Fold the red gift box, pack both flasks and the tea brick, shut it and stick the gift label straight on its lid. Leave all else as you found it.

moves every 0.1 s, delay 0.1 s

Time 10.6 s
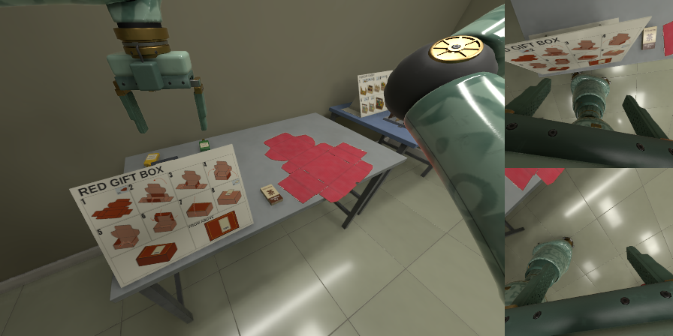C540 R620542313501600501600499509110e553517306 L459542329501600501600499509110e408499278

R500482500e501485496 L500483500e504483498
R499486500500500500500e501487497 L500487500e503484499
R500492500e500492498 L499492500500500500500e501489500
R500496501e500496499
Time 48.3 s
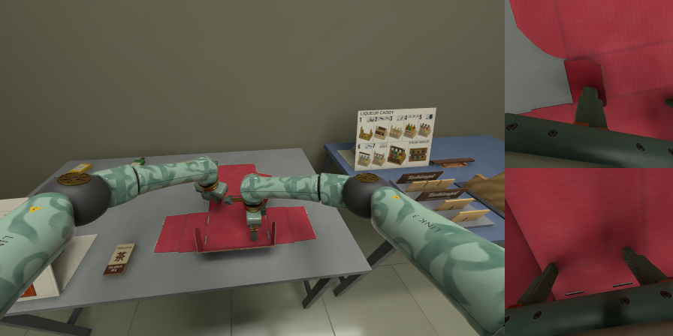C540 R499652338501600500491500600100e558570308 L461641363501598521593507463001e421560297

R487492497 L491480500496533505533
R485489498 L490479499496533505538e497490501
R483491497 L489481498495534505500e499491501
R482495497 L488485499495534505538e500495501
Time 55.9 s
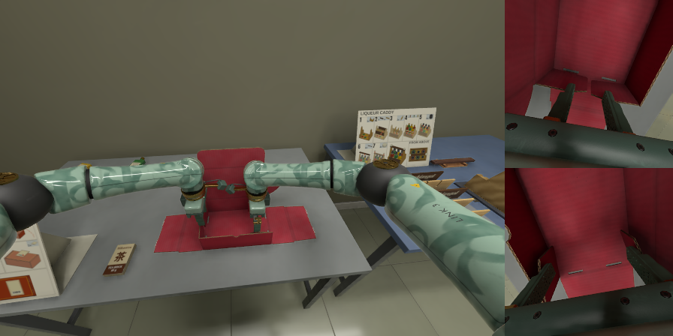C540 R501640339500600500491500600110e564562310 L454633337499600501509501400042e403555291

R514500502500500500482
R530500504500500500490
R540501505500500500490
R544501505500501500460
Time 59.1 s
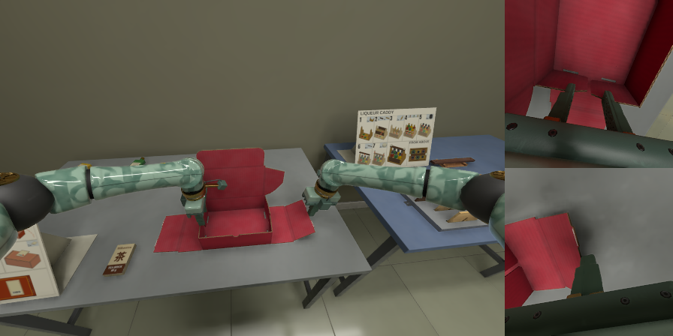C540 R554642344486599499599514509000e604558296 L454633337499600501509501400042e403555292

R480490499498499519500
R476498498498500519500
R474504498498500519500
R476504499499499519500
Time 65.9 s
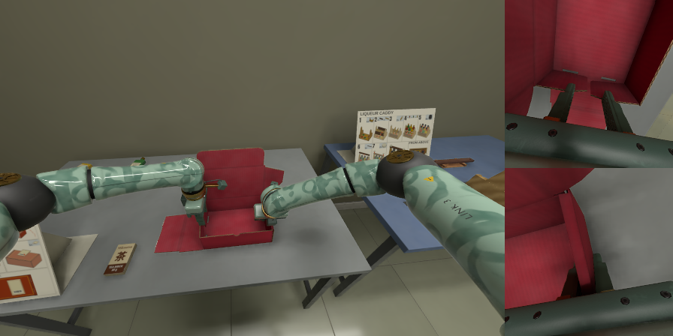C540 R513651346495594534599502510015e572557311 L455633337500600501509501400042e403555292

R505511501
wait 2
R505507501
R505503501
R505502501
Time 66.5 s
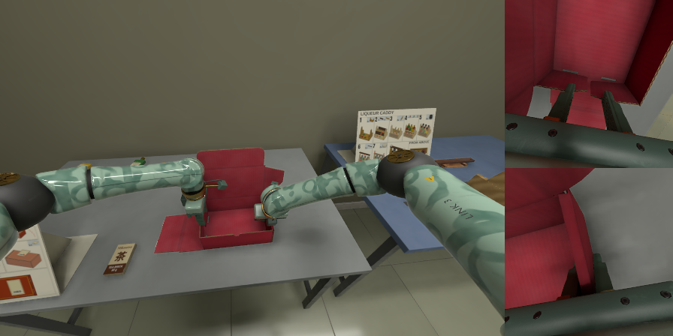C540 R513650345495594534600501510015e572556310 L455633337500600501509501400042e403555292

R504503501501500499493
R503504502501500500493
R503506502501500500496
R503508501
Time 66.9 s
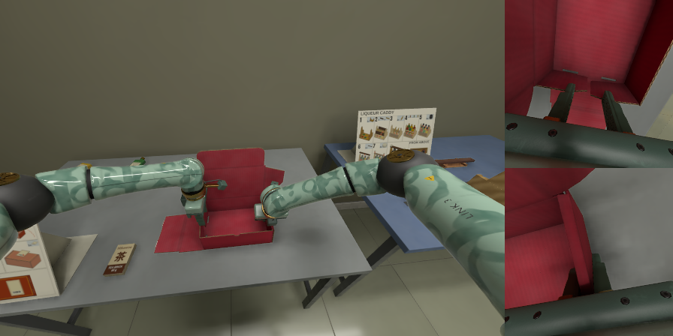C540 R514650345496594534600500509012e572556310 L455633337500600501509501400042e403555292

R503511501
R503514501
R503516501
R503518501
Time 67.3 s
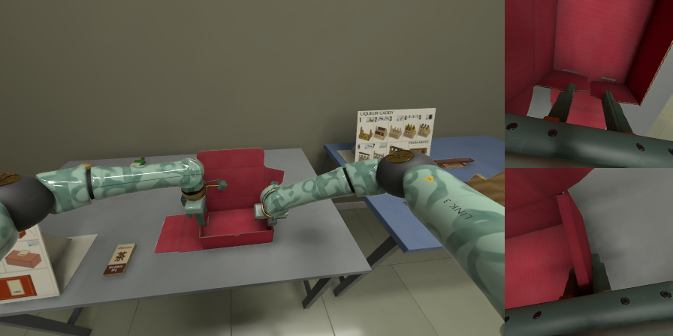C540 R514651346497594534600500509011e572557310 L455633337500600501509501400042e403555292

R503519501
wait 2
R503518502501500500500
hold
R502514502
R502510502
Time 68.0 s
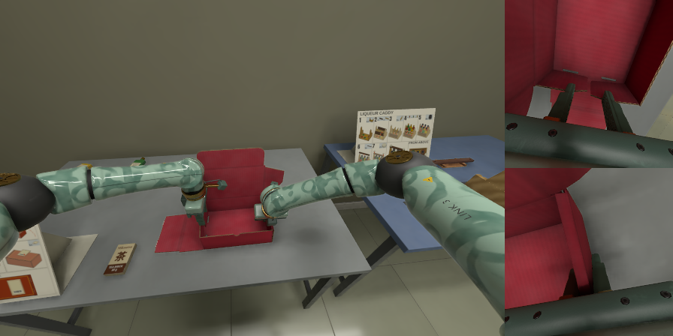C540 R514651346497594533600500509011e571557311 L455633338500600501509501400042e403555292

hold
hold
R501505502
R501501502501500500494
R500499502502500500494
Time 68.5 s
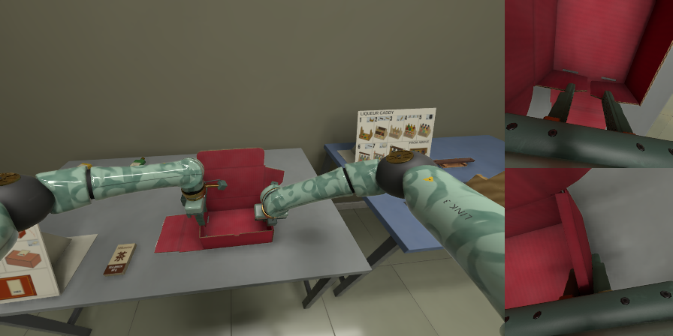C540 R514651345497594533600500509011e572557310 L455633337500600501509501400042e403555292

R500497502502500500494
hold
R499498502
hold
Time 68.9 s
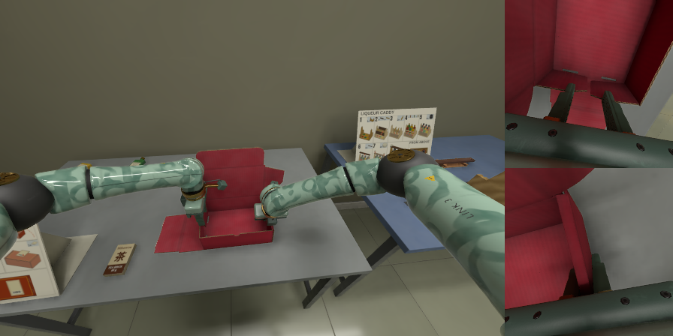C540 R514650345497594533600499509011e572556310 L455633337500600501509501400042e403555291

R499499501501500501495
R499499501501500501495
R499500501501500502495
hold
hold
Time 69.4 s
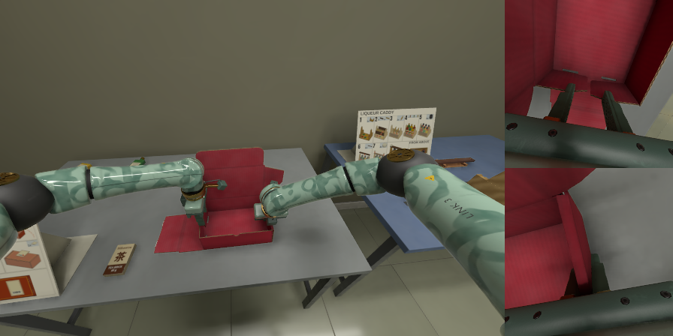C540 R514650345498594533599499510009e571556310 L454633337499600501509501400042e403555291

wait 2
R500502501e500500500
R500505501
R500505501501501501500
R501507501501501501509
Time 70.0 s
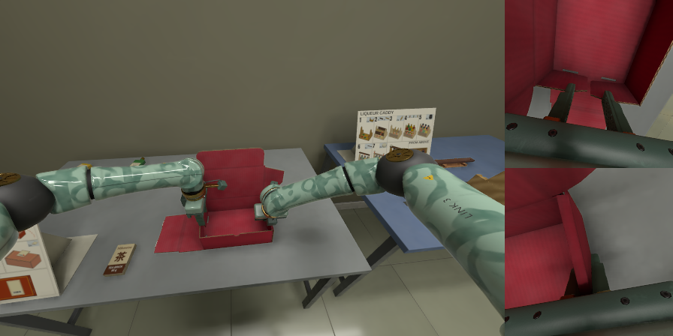C540 R514650345497594533599499510009e571556310 L454633337499600501509501400042e403555292

R501509501
R501511501
R501512501
R501513501
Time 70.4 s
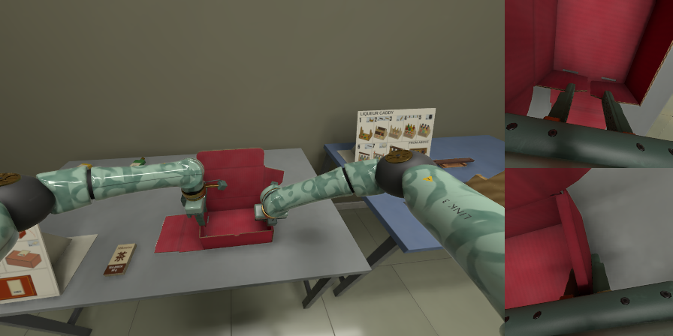C540 R514651346497594533600500509010e571557310 L455633337500600501509501400042e403555292

R502514501
R502515501
hold
R501514502
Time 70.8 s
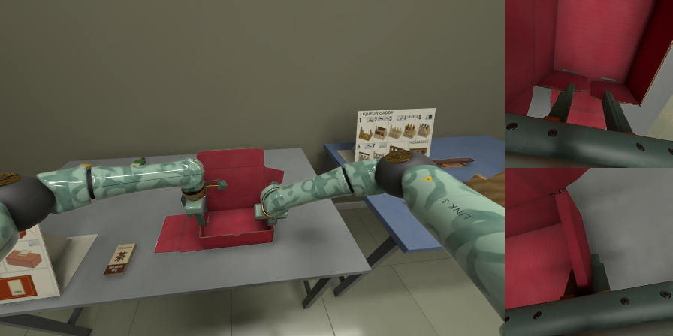C540 R514651346497594533600500509010e571557311 L455633337500600501509501400042e403555292

R501511502
R501509502
hold
hold
R501510502 L496498499
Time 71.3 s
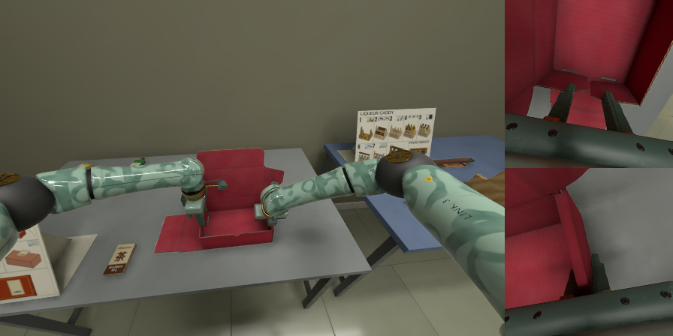C540 R514651345497595532600500509010e571557310 L455633337500600501509501400042e403555292

R501511502 L492489499
L484491500
L479500500
L484515500
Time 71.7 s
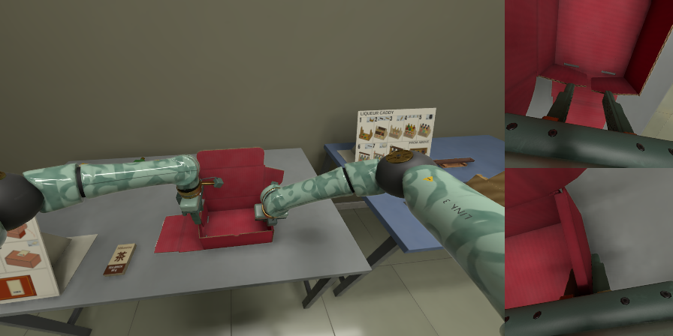C540 R514651345497595532600500509010e571557310 L451630336500600500509500400044e399553290

L492524501
L507519503
L519510504500500500508
L525504503
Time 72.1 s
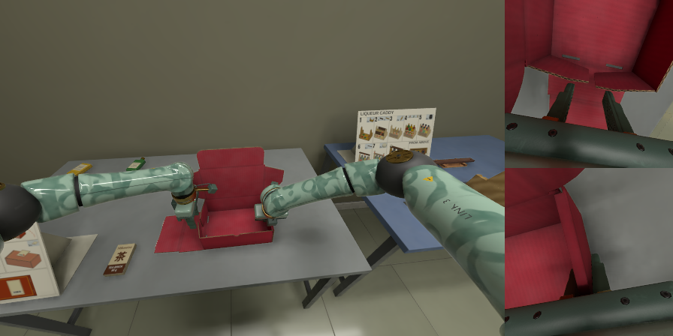C540 R514651345497595532600500509010e572557310 L448637336500600500509500400044e399558289

L526502503500500500524
L525501504
L523501504500500500524
L521500503
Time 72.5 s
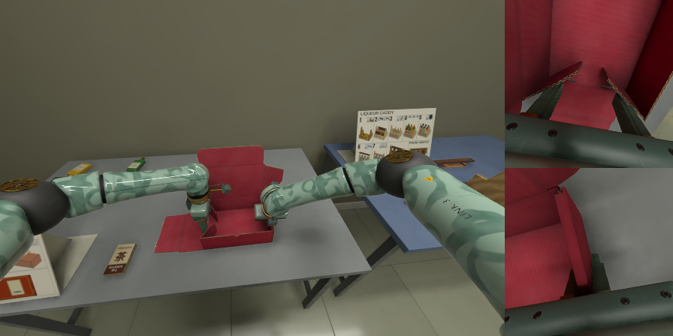C540 R514651345497595532600500509010e571557310 L457638337500600500509500400076e407559293

L518500503500500499510
L515500503
L511501502
L507501502
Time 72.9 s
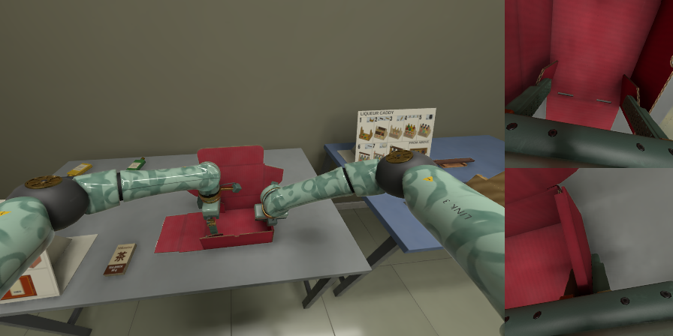C540 R514651345497595532600500509010e571557310 L466638338500600500509500400109e413560295

L501501501500500500490
L486501500500500500490
L470501498500500500490
L459500497500500500460e469494489
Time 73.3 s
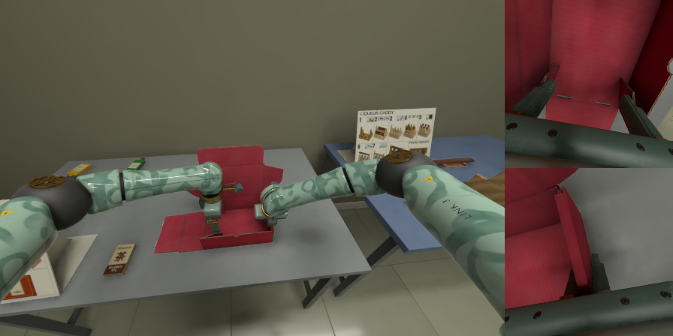C540 R514651345497595532600500509010e571557310 L465638338500600500509500400099e412560295

L455501496500499500460
L458501492499491500460
L461501487499480500460
L460501488500468500471
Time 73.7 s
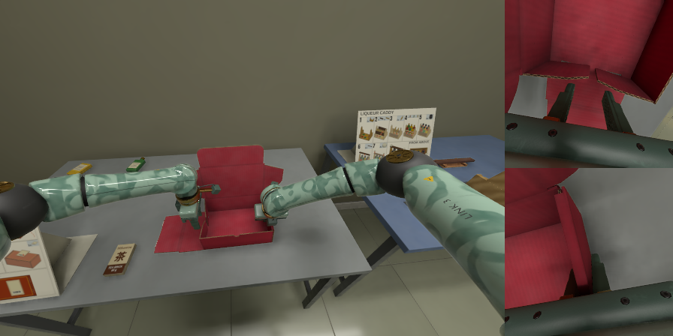C540 R514651345497595532600500509010e572557310 L447638335500600500515500401028e398558289

L457502491500459500500
L454503495499455500500
L453504499499455501500
L454507503500455501500e485495486
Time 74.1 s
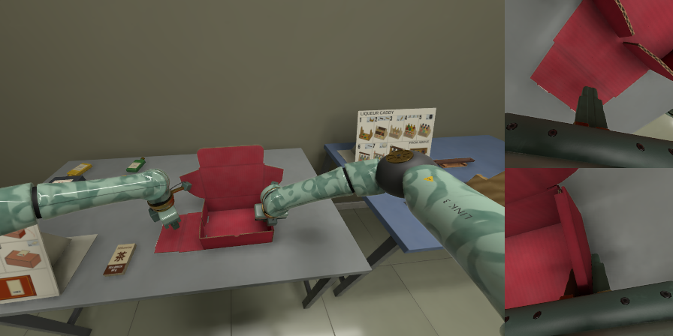C540 R514651345497595532600500509010e571557310 L428639331500600500567500426000e386555280

L457511505500455500500e490498490
L468521504500455500500
L480529502500458501500
L491525502500475501500
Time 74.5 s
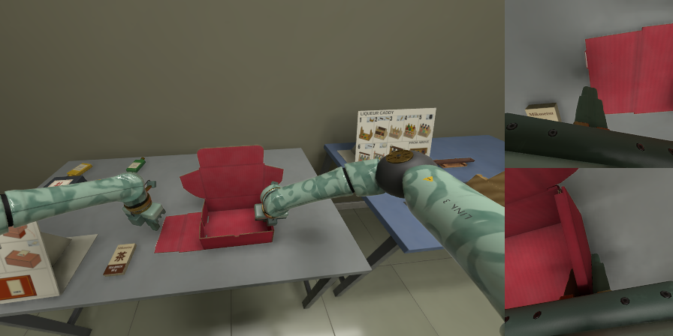C540 R514651345497595532600500509010e572557310 L410644332500600500599500487000e381556275

L497517501500492500500
L500509501
hold
hold
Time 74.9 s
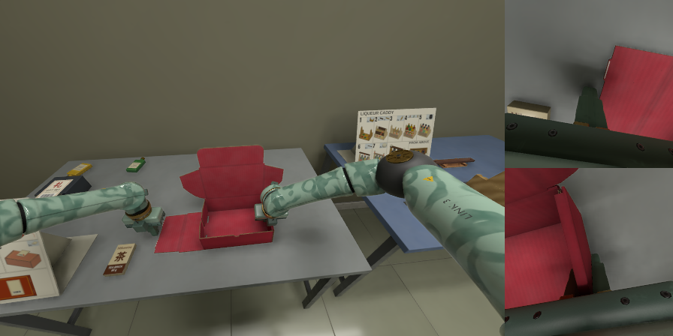C540 R514651345497595532600500509010e571557310 L408652332500600500600500510000e383560276

hold
hold
L504500501
L508500500
L509500501
